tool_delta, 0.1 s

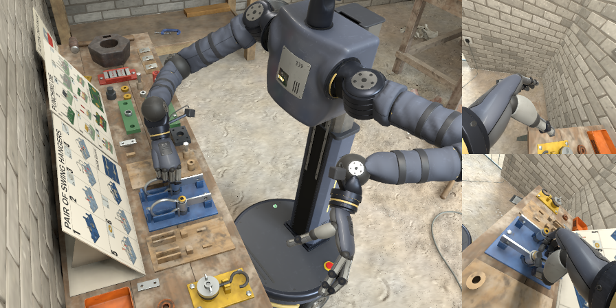R -144 965 897, 0 100 0, 37 0 -93, 5, tips 17 32 106, 18 61 108, 6 43 74, -10 40 66, -21 39 59. L 182 778 488, -73 61 -31, -49 -15 86, 96, tips 15 12 123, 21 -106 124, 4 -106 125, -13 -107 122, -28 -104 102. Base. Camera 1025, 2 69 72, 100 -3 0

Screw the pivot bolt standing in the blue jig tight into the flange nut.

R500500500500500514495t502513493i503485491m500500497r500500497l501500497 L500500500 B500500500
